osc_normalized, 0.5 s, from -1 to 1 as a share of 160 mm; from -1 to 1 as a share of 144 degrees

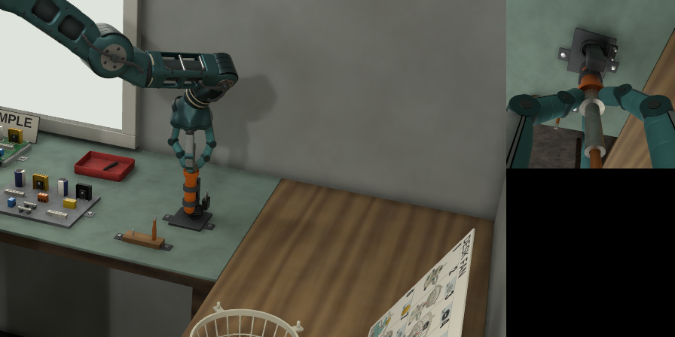R 532 -186 154, 0 -4 -100, 0 -100 4, 17, tips 0 -16 152, 16 9 152, -15 9 152. Camera -892 -1161 976, 78 45 -43, 53 -85 8

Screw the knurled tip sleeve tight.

[0.000, -0.004, -0.003, -0.002, -0.001, -0.403, 0.61, 0.000, 0.049, -0.051, -0.052, -0.026, -0.077, 0.047, -0.027, -0.079]
